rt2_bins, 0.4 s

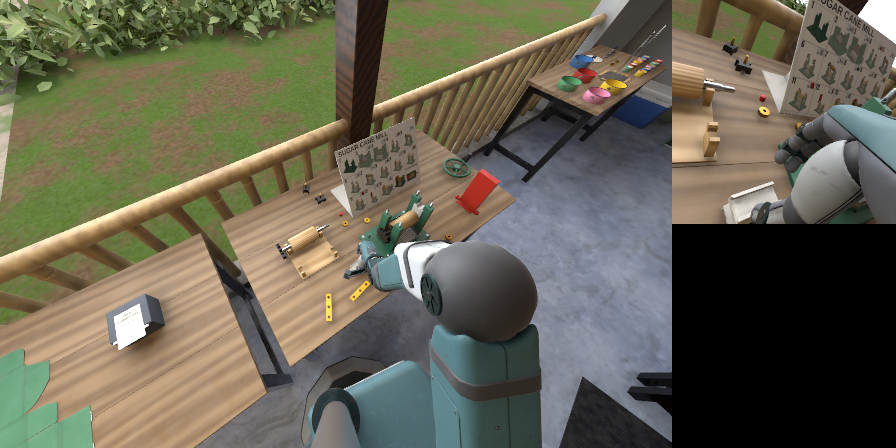R 167 521 870, -15 16 -98, 48 88 7, 45, tips 15 17 125, 21 76 126, 4 77 125. Base. Head 68 57. Camera -34 238 1628, 20 50 -84, 93 -37 0

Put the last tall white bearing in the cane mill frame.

0 125 126 129 109 96 177 139 128 127 128 129 129 128 127 128 128 128 128 128 128 128
